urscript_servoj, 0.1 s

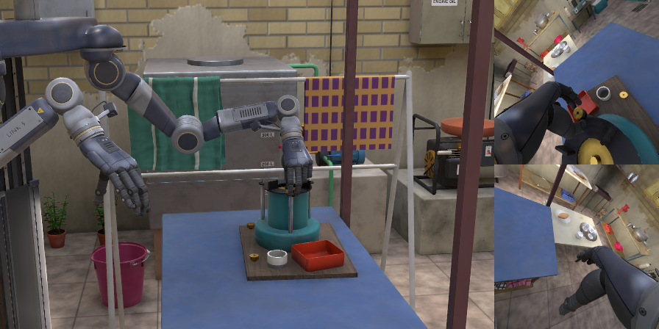R joints 54 57 -66 120 40 -98 40, 463 -203 331, 0 0 -100, 100 0 0, 96, tips 15 -12 123, 21 106 124, 4 106 125, -13 107 122, -28 104 102. L joints 46 53 -20 49 52 -94 -78, 548 426 201, 0 0 -100, -62 79 0, 31, tips 15 -24 124, 24 -70 125, 6 -70 125, -10 -40 66, -21 -39 60. Torso joints 714. Base. Camera 1268 -1162 735, -46 85 -26, 88 48 -1
servoj([0.9449, 0.9878, -1.1503, 2.0901, 0.6908, -1.7155, 0.7063]) # right
rq_move(0) # right
set_thumb([0.015, -0.012, 0.123]) # right
set_index([0.021, 0.106, 0.124]) # right
set_middle([0.004, 0.106, 0.125]) # right
set_ring([-0.013, 0.107, 0.122]) # right
set_little([-0.028, 0.104, 0.102]) # right
servoj([0.7991, 0.9215, -0.3426, 0.8624, 0.9128, -1.6345, -1.3669]) # left
rq_move(172) # left
set_thumb([0.015, -0.024, 0.124]) # left
set_index([0.024, -0.070, 0.125]) # left
set_middle([0.006, -0.070, 0.125]) # left
set_ring([-0.010, -0.040, 0.066]) # left
set_little([-0.021, -0.039, 0.060]) # left
set_torso([0.714])
set_base([0.000, 0.000, 0.0000])

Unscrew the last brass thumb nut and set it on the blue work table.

servoj([0.9454, 0.9880, -1.1498, 2.0914, 0.6915, -1.7169, 0.7065]) # right
servoj([0.7416, 1.0877, -0.3798, 0.5587, 0.9760, -1.7427, -1.7264]) # left
rq_move(177) # left
set_thumb([0.015, -0.026, 0.124]) # left
set_index([0.024, -0.068, 0.125]) # left
set_middle([0.006, -0.067, 0.125]) # left
set_ring([-0.010, -0.040, 0.065]) # left
set_little([-0.021, -0.039, 0.059]) # left
set_base([0.000, 0.000, -0.0003])
